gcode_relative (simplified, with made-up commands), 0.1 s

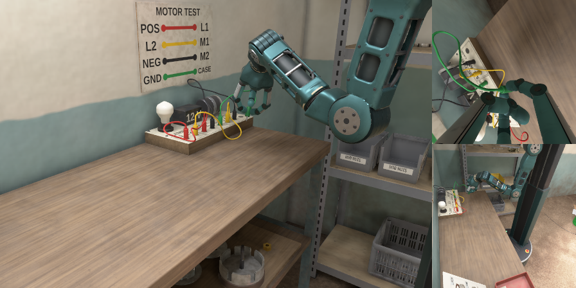R 387 -303 110, 24 -36 -90, -8 92 -38, 21, tips 0 30 106, 11 6 150, -12 7 150. Base. Camera 204 674 359, 26 -90 -34, -96 -28 1

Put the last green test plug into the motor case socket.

G91 G1 X-0.5 Y-6.6 Z3.9 A-3.7 B-1.3 C0.9 S6.2
